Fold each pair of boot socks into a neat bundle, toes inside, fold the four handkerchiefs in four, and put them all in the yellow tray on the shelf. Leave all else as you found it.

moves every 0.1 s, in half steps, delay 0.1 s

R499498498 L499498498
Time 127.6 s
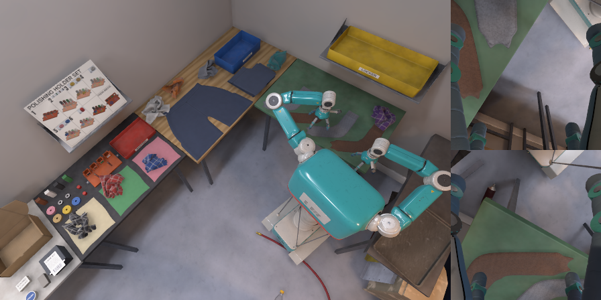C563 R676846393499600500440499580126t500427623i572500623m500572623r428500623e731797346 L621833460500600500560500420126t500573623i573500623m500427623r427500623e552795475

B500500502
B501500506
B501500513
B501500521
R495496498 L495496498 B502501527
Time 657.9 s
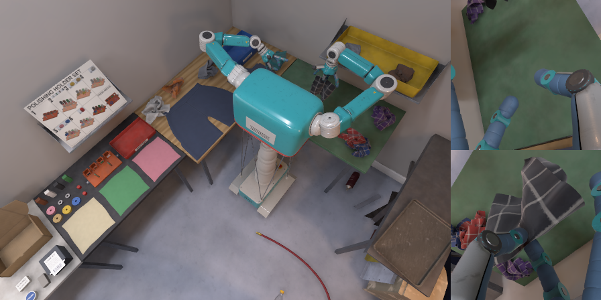C563 R629788506503600503570495571000t500493624i575500622m500506623r424500622e672744447 L564799545567565463451500413026t500520623i592500612m500481623r406500610e457756562

R524442495507500492500
R525444496505500493500
R527446495506500495500
R527448495506500495500
R530448496505498493500
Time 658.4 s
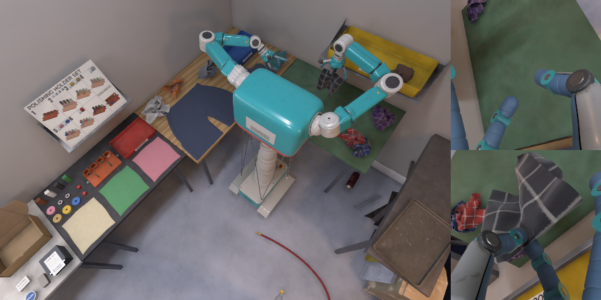C563 R635774505509599509569488571000t500493624i575500622m500506623r424500622e673736442 L564799545567565463451500413026t500520623i592500612m500481623r406500610e457756562

R530448496507498492500e499464476
R532450497509498491500e497454468
R534448496509498491500e498462470
R537448497509498491500
R539448498511498490500
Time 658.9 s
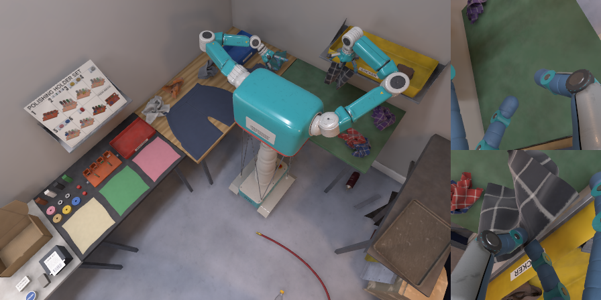C563 R644761504515598516567478571000t500493624i575500622m500506623r424500622e672727435 L564799545567565463451500413026t500520623i592500612m500481623r406500610e457756562

R543452501511500490500
R545452500511500490500
R546456502511498490500
R547462503511498490500
R546470506509498491500
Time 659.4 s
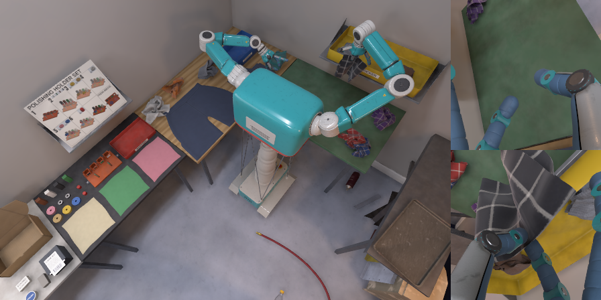C563 R657747505524593526563464569000t500493624i575500622m500506623r424500622e673723429 L564799545567565463451500413026t500520623i592500612m500481623r406500610e457756562

R547476508509498491500
R548482511511498490500
R549486513511498490500
R553488516511498490500
R555490520511500490500
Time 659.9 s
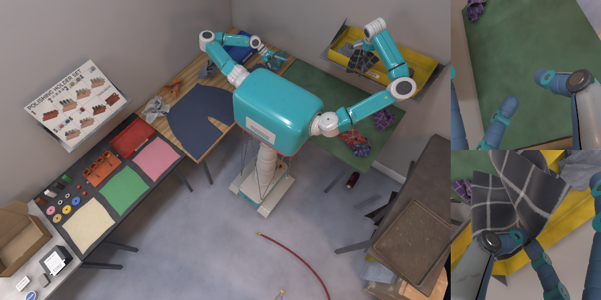C563 R670742508531588535559453566000t500493624i575500622m500506623r424500622e674724426 L564799545567565463451500413026t500520623i592500612m500481623r406500610e457756562

R554492522512500489500
R553492525512498489500
R552492528511498490500
R549494531511498490500
R546498533509500491500
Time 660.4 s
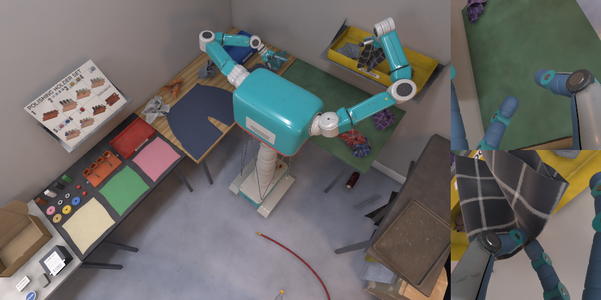C563 R686740514539581544553442561000t500493624i575500622m500506623r424500622e676727426 L564799545567565463451500413026t500520623i592500612m500481623r406500610e457755562

R542500535508500494500
R541502537508500494500
R542504539508500494500
R542508539506500495500
R541512537506500495500
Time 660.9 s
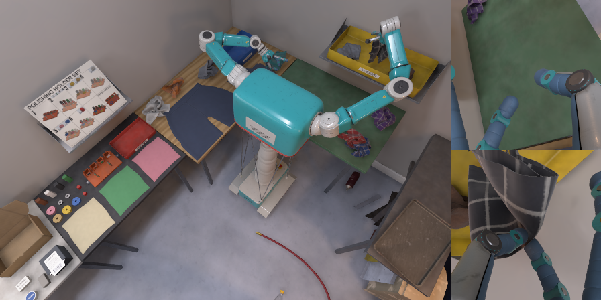C563 R698741524543575550549434557000t500493623i575500622m500506623r424500622e675730432 L564799545567565463451500413026t500520623i592500612m500481623r406500610e457755562

R539512538508500494500
R538512539508500494500
R536514540
R533518539
R531520538
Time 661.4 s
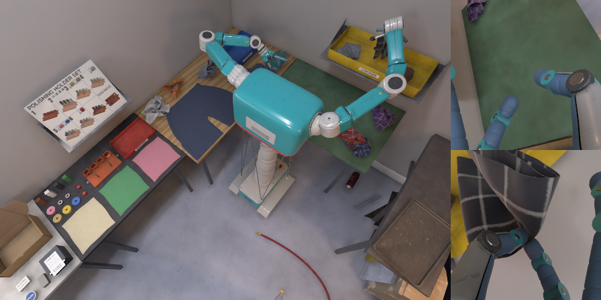C563 R709745535546571553547429553000t500493623i575500622m500506623r424500622e673734441 L564799545567565463451500413026t500520623i592500612m500481623r406500610e457755562

R530522537
R526522529501500497500
R520518521
R512512514
R506504508
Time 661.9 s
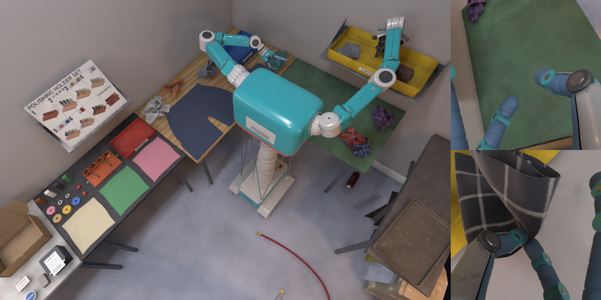C563 R717751544547570553546429553000t500493623i575500622m500506623r424500622e667737452 L564799545567565463451500413026t500520623i592500612m500481623r406500610e457755562

hold
hold
hold
R499498498
hold
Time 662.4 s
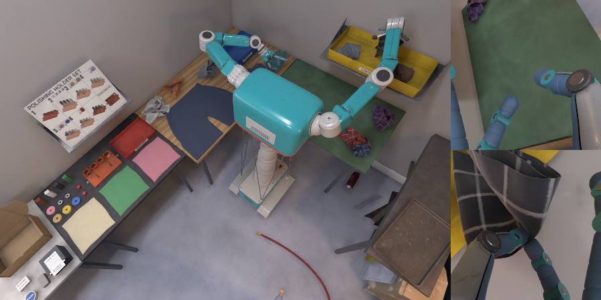C563 R718753546547570554546429553000t500493623i575500622m500506623r424500622e666738454 L564799545567565463451500413026t500520623i592500612m500481623r406500610e457755562

hold
hold
hold
hold
hold
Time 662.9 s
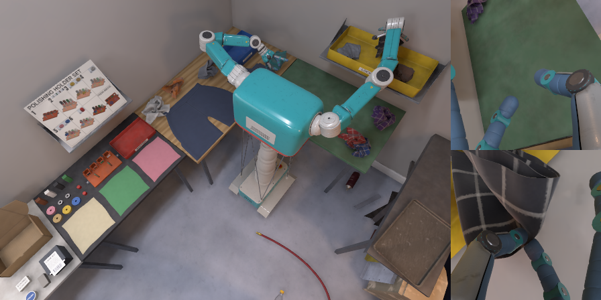C563 R718753546547570554546429553000t500493623i575500622m500506623r424500622e666738454 L564799545567565463451500413026t500520623i592500612m500481623r406500610e457756562

hold
hold
hold
hold
hold
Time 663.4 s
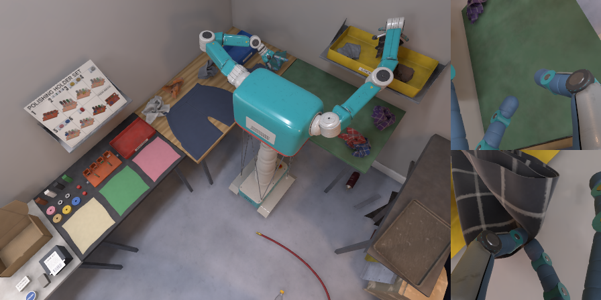C563 R718753546547570554546429553000t500493623i575500622m500506623r424500622e666738454 L564799545567565463451500413026t500520623i592500612m500481623r406500610e457756562

hold
hold
hold
hold
hold
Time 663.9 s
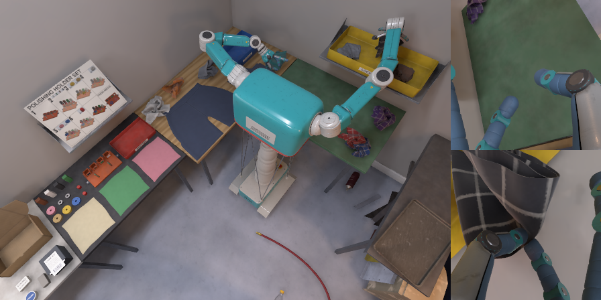C563 R718753546547570554546429553000t500493623i575500622m500506623r424500622e666738454 L564799545567565463451500413026t500520623i592500612m500481623r406500610e457755562

R498496496499500503500
R495498494497500504500
R491502491496500504500
R488506486492500506500
R487508482489500510500
R485510479488500511500
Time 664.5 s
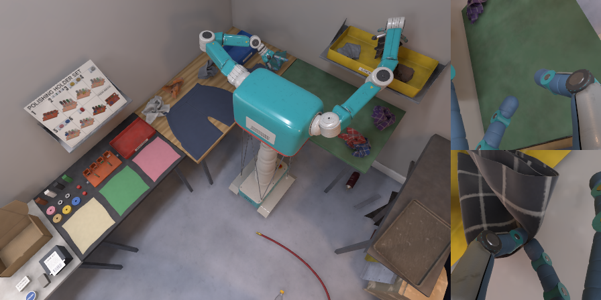C563 R717754544544574551549432555000t500493623i575500622m500506623r424500622e666738454 L564799545567565463451500413026t500520623i592500612m500481623r406500610e457755562

R482512478488500511500
R482514478488500511500
R483516479486500512500
R486518480486500512500
R485518483488500511500
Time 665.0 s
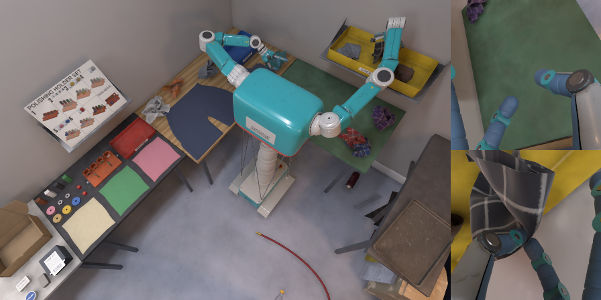C563 R712759539536584542555445563000t500493624i575500622m500506623r424500622e666738453 L564799545567565463451500413026t500520623i592500612m500481623r406500610e457755562

R484520481488500511500
R484522481488500511500
R485522483489500510500
R486522485489500510500
R487522484489500510500e500502500
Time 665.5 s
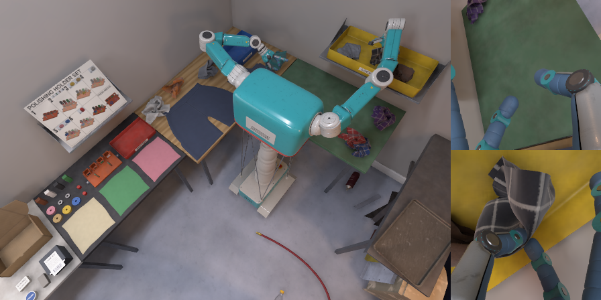C563 R708765534527591532560458569000t500493624i575500622m500506623r424500622e666739454 L564799545567565463451500413026t500520623i592500612m500481623r406500610e457755562

R487524484489500510500
R488522486488500508500
R488526486488500508500
R488526486491500509500
R488526486491500509500
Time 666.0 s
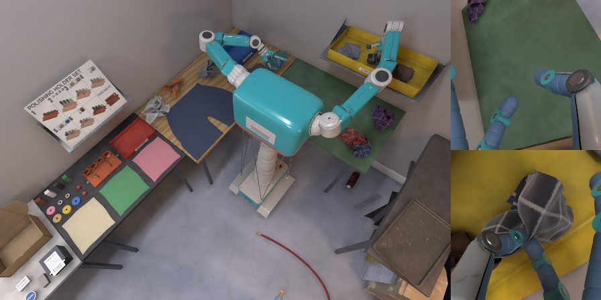C563 R705773530519596522562471572000t500493624i575500622m500506623r424500622e666741455 L564799545567565463451500413026t500520623i592500612m500481623r406500610e457756562

R488524486492500506500
R487524488492500506500
R489522488492500506500
R490520489494500505500
R493516490496500504500
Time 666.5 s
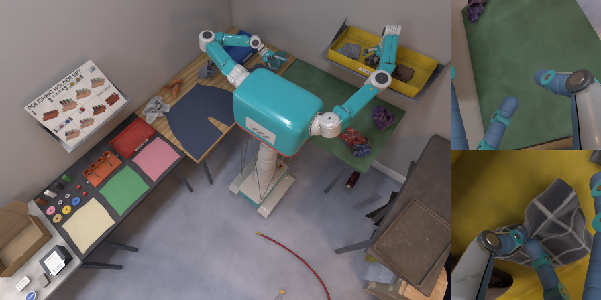C563 R702780527513598515564481574000t500493624i575500622m500506623r424500622e667744454 L564799545567565463451500413026t500520623i592500612m500481623r406500610e457756562

R496510493497500504500
R496504497
R496500497498500501500
hold
R499496498
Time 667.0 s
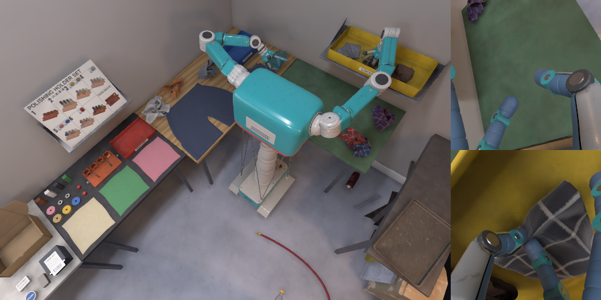C563 R701783526510599512565484575000t500493624i575500622m500506623r424500622e668746454 L564799545567565463451500413026t500520623i592500612m500481623r406500610e457756562

hold
Lt500504500m500496500
L502492499499500498500t500512500m500488500
L507486501t500520500m500480500
L514474502498502496500t500522500m500477500
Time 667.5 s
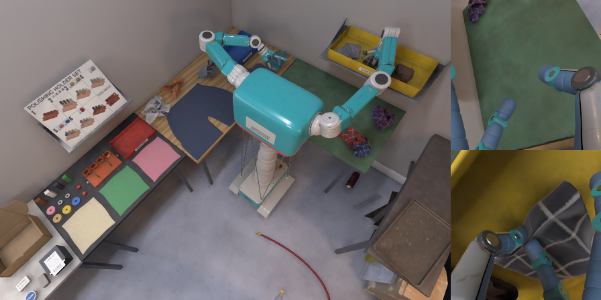C563 R701783526510599512565485575000t500493624i575500622m500506623r424500622e667746454 L564799545567564463451500413040t500528624i592500612m500474623r406500610e457756562

L522464504496502493500
L532452506496504491500
L539444507493504490500
L542440508492504488500m500498500
L545440509494504487500
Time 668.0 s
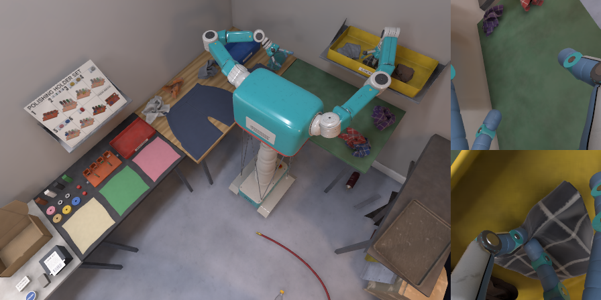C563 R701783526510599512565485575000t500493624i575500622m500506623r424500622e667746454 L572787547570557458449499414078t500546624i592500612m500454623r406500610e462758566

L547442508495504489500
L548442507493504490500
L548444507492504488500
L549446509494504487500
L549446509494502487500
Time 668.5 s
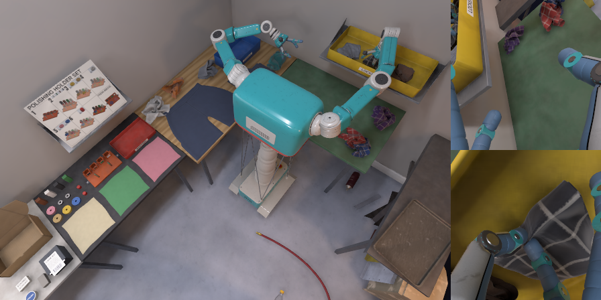C563 R701783526510599512565485575000t500493624i575500622m500506623r424500622e667746454 L585772550574547451445499416079t500546624i592500612m500454623r406500610e474762572

L551448508493502490500
L553448507493504490500
L554446509495504489500i502500498
L554444509495502489500i504500496e558490509
L556444510493502490500i502500498
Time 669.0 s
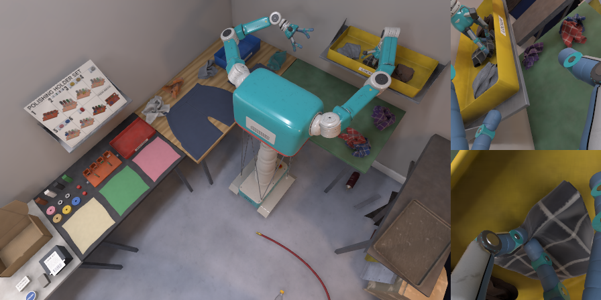C563 R701783526510599512565485575000t500493624i575500622m500506623r424500622e667746454 L600758552576537446442500418079t500546624i592500612m500454623r406500610e490764576

L558448509493502490500i502500498
L560454508493502490500
L559460506492502488500
L561468505495502489500
L562478503496502491500
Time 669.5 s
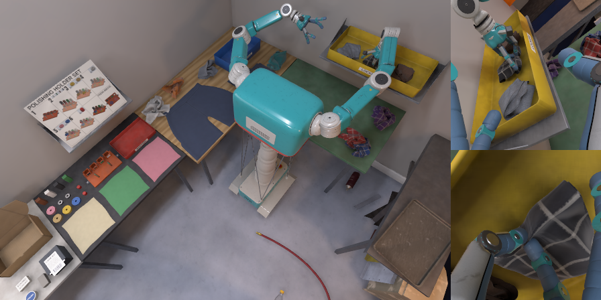C563 R701783526510599512565485575000t500493624i575500622m500506623r424500622e667746454 L616745555577525442440500420079t500546624i590500614m500454623r405500610e508763576

L564484499497502495500
L568488497498502496500
L570488496498502496500
L571490494496502497500
L569490490498502496500
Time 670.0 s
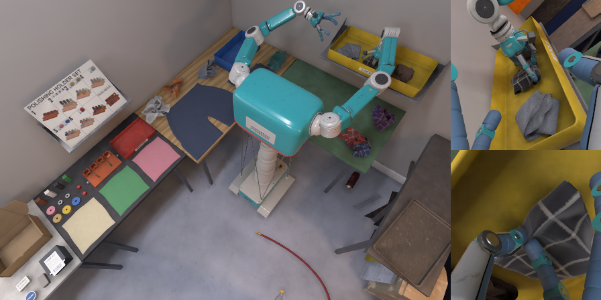C563 R701783526510599512565485575000t500493624i575500622m500506623r424500622e667746454 L635742555577520439438500422079t500546624i590500614m500454623r405500610e528761572

L560492490498502496500
L547496492
L531496495
L518496495
L507496496
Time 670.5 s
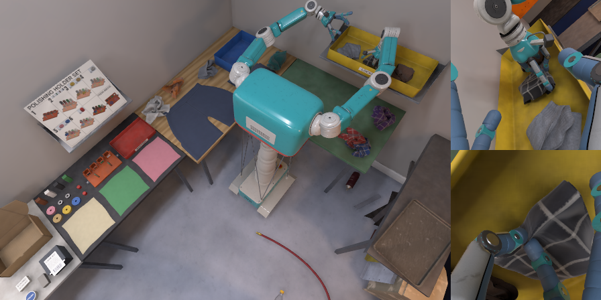C563 R701783526510599512565485575000t500493624i575500622m500506623r424500622e667746454 L648741554576518438437500422079t500546624i590500614m500454623r405500610e544758565

L501498497
hold
hold
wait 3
L496496497
hold
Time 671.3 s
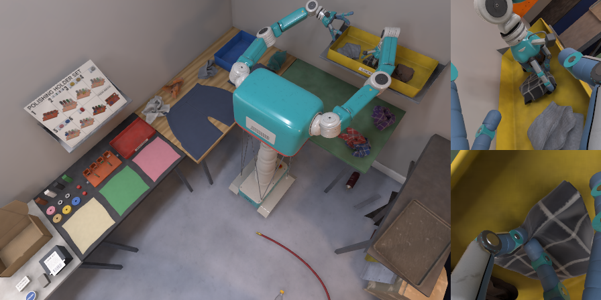C563 R701783526510599512565485575000t500493624i575500622m500506623r424500622e667746454 L649741554577518438437500422079t500546624i590500614m500454623r405500610e545758564

hold
L499496498
hold
R499498498
R498500496
R498504496
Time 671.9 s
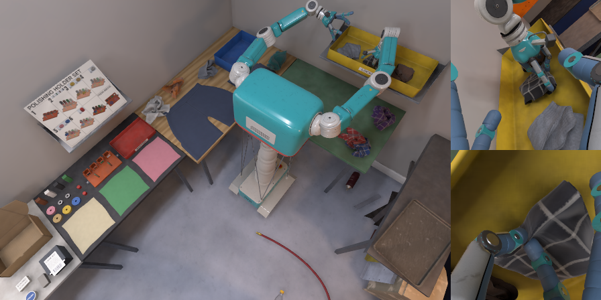C563 R701783526510599512565485575000t500493624i575500622m500506623r424500622e667746454 L649741554577518438437500422079t500546624i590500614m500454623r405500610e545758564

R497506495
R496508496500502500500
R496508497
R496506497
R498502496502500499500
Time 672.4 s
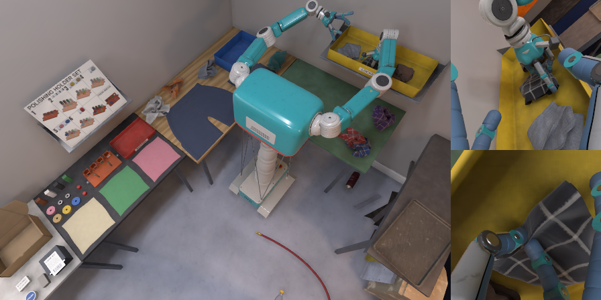C563 R701786525510599512565485574000t500493624i575500622m500506623r424500622e669747453 L649741554577518438437500422079t500546624i590500614m500454623r405500610e545758564

hold
hold
R497496499
hold
hold
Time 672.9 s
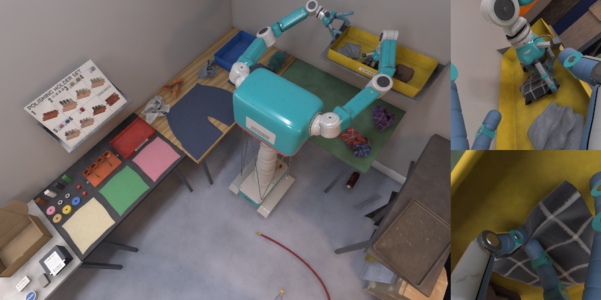C563 R701786525510599512565484574000t500493624i575500622m500506623r424500622e669748452 L649741554577518438437500422079t500546624i590500614m500454623r405500610e545758564

hold
R499494498t500512492i503500499m500483488r498500499
R499492498t500502496i511500494m500496495r490500494
R497490499t500491499i514500492m500509499r484500490
R498490501t500487500i517500488m500513500r486500491
R500492500t500487501i511500492m500515502r488500491
R499492498t500494501i508500494m500509502
